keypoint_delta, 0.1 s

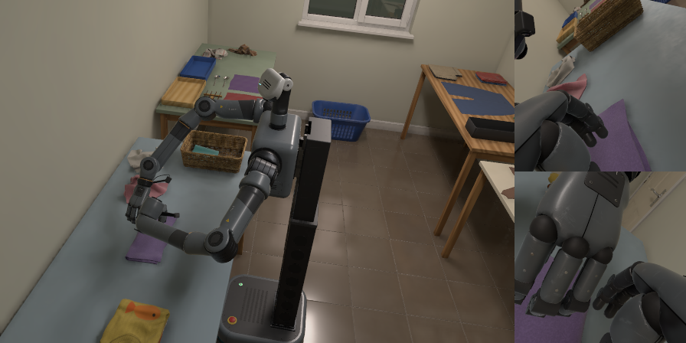R -381 1201 1330, -3 100 -4, -30 -5 -95, 42, tips 17 18 123, 26 76 124, 6 76 124, -15 76 121. L -292 1201 1294, -2 100 5, 9 6 -99, 42, tips 17 -17 123, 26 -76 125, 6 -76 125, -15 -76 121. Base. Camera 2098, 5 57 82, 100 -9 0

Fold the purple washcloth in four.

R491511484497499514509502501t500500500i500500500m500500500r500500500 L497512514497498492508502493t500500500i500501500m500500500r500500500 B500500500
